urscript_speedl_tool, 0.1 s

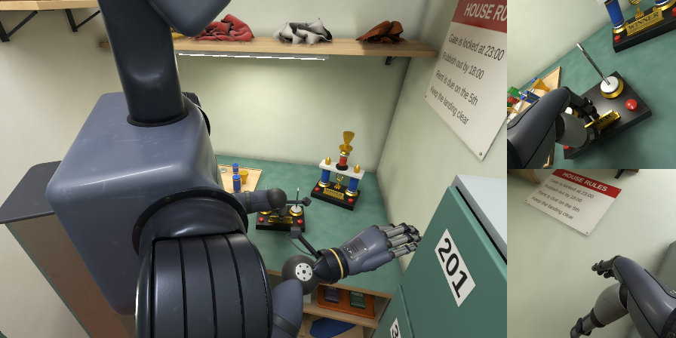R 294 464 379, 81 54 22, 52 -84 14, 96, tips 15 -12 123, 21 106 124, 4 106 125, -13 107 122, -28 104 102. L 102 743 765, 5 100 4, -10 4 -99, 8, tips 14 -36 124, 23 -59 126, 5 -59 125, -10 -43 56, -22 -42 51. Base. Camera 1602, -1 55 83, 100 1 0

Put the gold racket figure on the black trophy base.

speedl(in_tool([0.000, 0.000, 0.000, 0.00, 0.00, 0.00]), a=5) # right
rq_move(0) # right
set_thumb([0.000, 0.000, 0.000]) # right
set_index([0.000, 0.000, 0.000]) # right
set_middle([0.000, 0.000, 0.000]) # right
set_ring([0.000, 0.000, 0.000]) # right
set_little([0.000, 0.000, 0.000]) # right
speedl(in_tool([0.002, -0.001, -0.006, 0.00, 0.00, 0.00]), a=5) # left
rq_move(200) # left
set_thumb([0.000, 0.000, 0.000]) # left
set_index([0.000, 0.000, 0.000]) # left
set_middle([0.000, 0.000, 0.000]) # left
set_ring([0.000, -0.003, 0.018]) # left
set_little([0.005, 0.007, 0.015]) # left
set_base([0.000, 0.000, 0.00])
